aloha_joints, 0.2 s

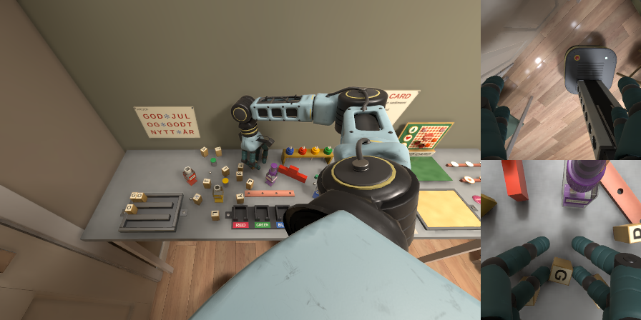R joints 61 75 -79 96 86 -91 -75, 374 -421 46, -31 -3 -95, -10 99 0, 21, tips 19 -19 131, 19 19 131, -19 20 131, -19 -20 131. L joints 148 81 -116 141 119 -103 151, 282 258 297, 0 0 -100, 0 -100 0, 112, tips 19 66 131, 19 -66 131, -19 -66 131, -19 66 131. Torso joints 699. Base. Head -46 50. Camera 106 -55 595, 45 -46 -77, -71 -70 0
[2.577, 1.420, -2.031, 2.461, 2.082, -1.794, 2.637, 1.00, 0.019, 0.066, 0.131, 0.019, -0.066, 0.131, -0.019, -0.066, 0.131, -0.019, 0.066, 0.131, 1.061, 1.308, -1.373, 1.669, 1.493, -1.591, -1.314, 0.19, 0.019, -0.019, 0.131, 0.019, 0.019, 0.131, -0.019, 0.020, 0.131, -0.019, -0.020, 0.131, 0.699, 0.000, 0.000, 0.000, -0.794, 0.873]

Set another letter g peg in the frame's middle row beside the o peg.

[2.577, 1.420, -2.031, 2.462, 2.082, -1.794, 2.637, 1.00, 0.019, 0.066, 0.131, 0.019, -0.066, 0.131, -0.019, -0.066, 0.131, -0.019, 0.066, 0.131, 1.061, 1.308, -1.373, 1.670, 1.493, -1.591, -1.314, 0.08, 0.019, -0.014, 0.129, 0.019, 0.010, 0.128, -0.019, 0.010, 0.127, -0.019, -0.010, 0.127, 0.699, 0.000, 0.000, 0.000, -0.793, 0.873]
